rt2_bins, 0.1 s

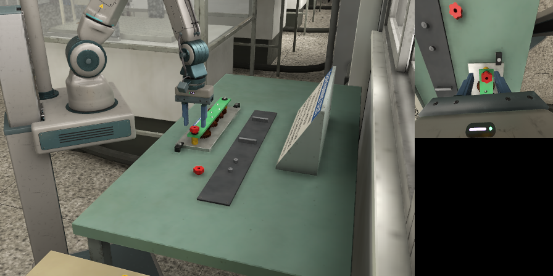R 349 -179 94, 0 0 -100, -79 61 0, 46. Base. Camera -75 -1343 632, 34 84 -43, 93 -37 0

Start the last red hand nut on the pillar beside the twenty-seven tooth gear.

0 124 116 128 129 130 142 147 128 128 128
